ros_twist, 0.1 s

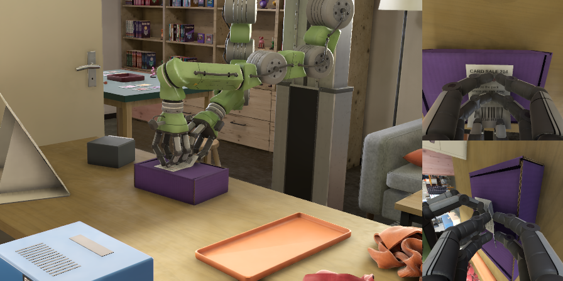R 542 67 857, 76 13 -64, -63 -11 -77, 1, tips 19 -9 146, 18 8 146, -18 9 147, -18 -8 146. L 608 73 842, 2 -1 -100, 16 -99 2, 2, tips 18 11 142, 18 -7 142, -18 -8 142, -18 6 142. Base. Camera 1544 1283 1283, -65 -72 -24, -75 66 2

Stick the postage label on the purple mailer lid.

right_twist: {linear: {x: -0.012, y: -0.006, z: 0.008}, angular: {x: 0.00, y: 0.00, z: 0.00}}
right_gripper: {position: 0.016}
right_thumb: {thumb_x: 0.000, thumb_y: -0.037, thumb_z: 0.000}
right_index: {index_x: 0.000, index_y: 0.046, index_z: 0.000}
right_middle: {middle_x: 0.000, middle_y: 0.054, middle_z: -0.006}
right_ring: {ring_x: 0.000, ring_y: -0.049, ring_z: 0.000}
left_twist: {linear: {x: 0.000, y: 0.000, z: 0.000}, angular: {x: 0.00, y: 0.00, z: 0.00}}
left_gripper: {position: 0.012}
left_thumb: {thumb_x: -0.001, thumb_y: 0.012, thumb_z: 0.006}
left_index: {index_x: 0.000, index_y: -0.017, index_z: 0.008}
left_middle: {middle_x: 0.000, middle_y: -0.017, middle_z: 0.004}
left_ring: {ring_x: 0.000, ring_y: 0.014, ring_z: 0.004}
cmd_vel: {linear: {x: 0.000, y: 0.000}, angular: {z: 0.00}}
